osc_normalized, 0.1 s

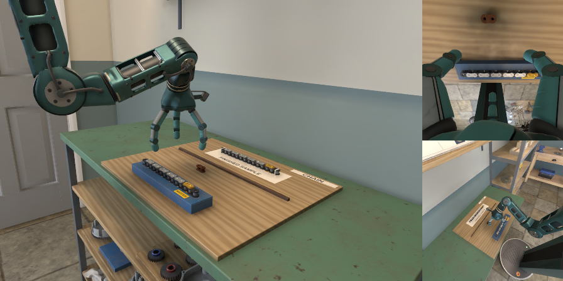R 408 1 126, 0 0 -100, -48 -88 0, 124, tips 0 -70 153, 61 35 153, -61 35 153. Base. Camera -4 -648 368, 60 74 -30, 78 -62 3

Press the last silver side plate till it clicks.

done
